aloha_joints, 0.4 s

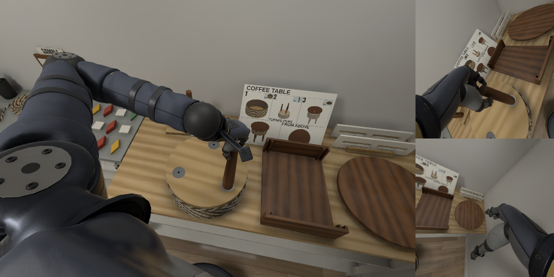R joints 110 72 -69 121 -92 97 -132, 443 -304 1450, 0 0 -100, 100 0 0, 96, tips 15 -12 123, 21 106 124, 4 106 125, -13 107 122, -28 104 102. L joints 73 64 -90 140 37 -73 74, 419 182 1167, 1 0 -100, -99 17 -1, 19, tips 15 -23 124, 15 -71 125, 6 -43 74, -10 -40 66, -21 -40 59. Torso joints 937. Base. Head 37 52. Camera 111 44 1642, 49 38 -78, 60 -80 0
[1.275, 1.111, -1.574, 2.442, 0.653, -1.274, 1.287, 0.20, 0.015, -0.023, 0.124, 0.015, -0.071, 0.125, 0.006, -0.043, 0.074, -0.010, -0.040, 0.066, -0.021, -0.040, 0.059, 1.912, 1.254, -1.203, 2.107, -1.612, 1.686, -2.307, 1.00, 0.015, -0.012, 0.123, 0.021, 0.106, 0.124, 0.004, 0.106, 0.125, -0.013, 0.107, 0.122, -0.028, 0.104, 0.102, 0.937, 0.000, 0.000, 0.000, 0.648, 0.901]

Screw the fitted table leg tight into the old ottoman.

[1.278, 1.109, -1.576, 2.437, 0.663, -1.270, 1.278, 0.17, 0.015, -0.028, 0.124, 0.015, -0.066, 0.125, 0.006, -0.044, 0.073, -0.010, -0.040, 0.065, -0.022, -0.040, 0.059, 1.911, 1.254, -1.204, 2.106, -1.612, 1.685, -2.309, 1.00, 0.015, -0.012, 0.123, 0.021, 0.106, 0.124, 0.004, 0.106, 0.125, -0.013, 0.107, 0.122, -0.028, 0.104, 0.102, 0.937, 0.000, 0.000, 0.000, 0.647, 0.901]
